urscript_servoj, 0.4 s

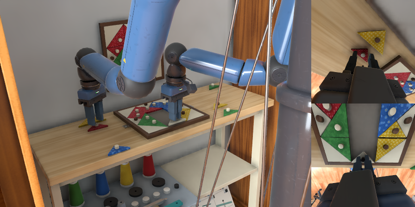R joints -36 2 102 -2 -100 24, 392 -1 40, 7 1 -100, 20 -98 0, 12. L joints 2 19 77 0 -97 27, 556 234 34, 0 0 -100, 49 -87 0, 36. Torso joints 722. Base. Camera -443 573 490, 80 -48 -37, -53 -85 -6
servoj([-0.6218, 0.0295, 1.7764, -0.0319, -1.7443, 0.4125]) # right
rq_move(221) # right
servoj([0.0397, 0.3392, 1.3520, 0.0012, -1.6870, 0.4702]) # left
rq_move(157) # left
set_torso([0.722])
set_base([0.000, 0.000, 0.0000])

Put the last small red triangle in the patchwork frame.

servoj([-0.6271, 0.0245, 1.7540, -0.0318, -1.7169, 0.4157]) # right
rq_move(254) # right
servoj([0.0333, 0.3443, 1.3170, -0.0079, -1.6647, 0.4759]) # left
rq_move(201) # left
set_base([0.000, 0.000, -0.0001])
